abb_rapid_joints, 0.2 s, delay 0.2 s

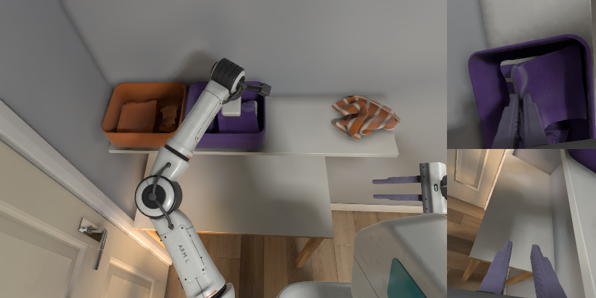R joints 111 74 -113 119 -56 44 -69, 441 -161 1060, 25 71 -66, 94 0 34, 31. L joints 114 35 -93 66 -89 87 -59, 646 264 1198, 41 0 -91, -91 1 -41, 7. Torso joints 402. Base. Camera 61 202 1923, 51 11 -86, 6 -99 -8
T_ROB_R: MoveAbsJ [111.5,74.5,-113.3,119.2,-56.4,43.9,-68.8], vmax, fine, tool0;
T_ROB_R: g_MoveTo 31.2;
T_ROB_L: MoveAbsJ [114.4,35.2,-92.9,66.4,-88.7,87.4,-59.1], vmax, fine, tool0;
T_ROB_L: g_MoveTo 7.1;
Set_torso [402.3];
Set_base [0.0,0.0,0.0];

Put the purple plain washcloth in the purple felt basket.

T_ROB_L: MoveAbsJ [112.1,34.0,-93.2,64.2,-90.3,83.7,-60.0], vmax, fine, tool0;
T_ROB_L: g_MoveTo 6.3;
Set_base [0.1,0.0,0.0];
